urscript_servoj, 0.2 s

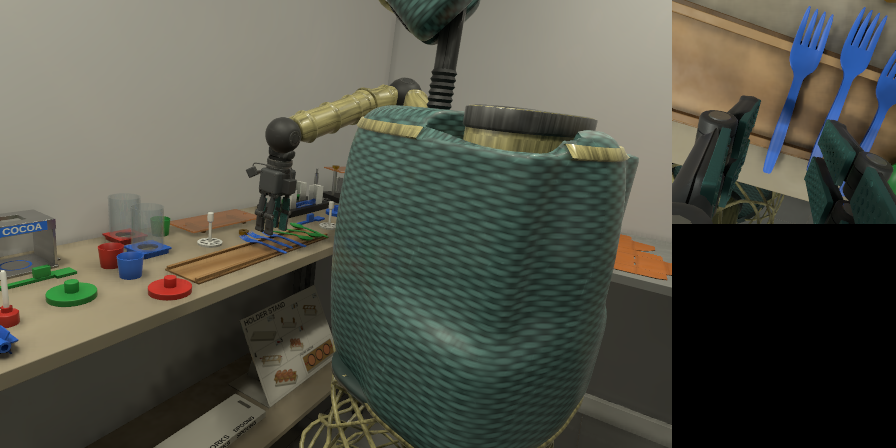R joints 115 26 76 131 -78 -73 82, 483 54 78, 7 2 -100, 33 -94 0, 46. Torso joints 538. Base. Camera -468 664 404, 73 -63 -26, -63 -77 10
servoj([2.0087, 0.4463, 1.3284, 2.2800, -1.3680, -1.2770, 1.4281])
rq_move(150)
set_torso([0.538])
set_base([0.000, 0.000, 0.0000])

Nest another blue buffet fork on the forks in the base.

servoj([1.9887, 0.4324, 1.2912, 2.2710, -1.4096, -1.2509, 1.4416])
rq_move(209)
set_base([0.000, 0.000, 0.0003])
